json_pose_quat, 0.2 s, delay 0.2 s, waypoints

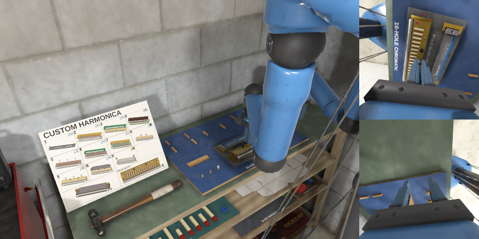R 390 -318 94, 0 0 -100, -100 0 0, 47. L 379 -2 79, 1 0 -100, 100 0 1, 7. Base. Camera -287 726 757, 74 -43 -51, -53 -85 -5
{"right": {"position": [0.390, -0.318, 0.094], "rotation": [0.001, 0.707, -0.708, 0.000], "gripper": 0.047}, "left": {"position": [0.379, -0.002, 0.079], "rotation": [0.001, 0.706, 0.708, 0.003], "gripper": 0.007}, "base": [0.000, 0.000, 0.000]}

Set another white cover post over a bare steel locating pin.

{"right": {"position": [0.390, -0.318, 0.095], "rotation": [0.001, 0.706, -0.709, 0.001], "gripper": 0.046}, "left": {"position": [0.379, -0.002, 0.073], "rotation": [0.000, 0.708, 0.706, 0.000], "gripper": 0.005}}
